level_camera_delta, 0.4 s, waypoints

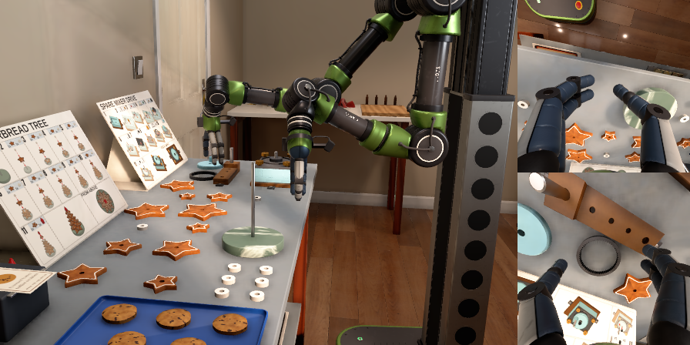R -154 378 1698, 1 100 0, 40 0 -92, 108, tips 0 -63 146, 12 62 147, -12 62 147. L 100 360 1227, 0 100 0, -6 0 -100, 27, tips 0 22 146, 12 -21 146, -12 -21 146. Base. Camera 1302, 0 25 97, 100 -1 0

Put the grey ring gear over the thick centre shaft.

R473514502500522501501t500500500i500500500m500500500 L500500500500500500501t500500500i500500500m500500500 B500500500
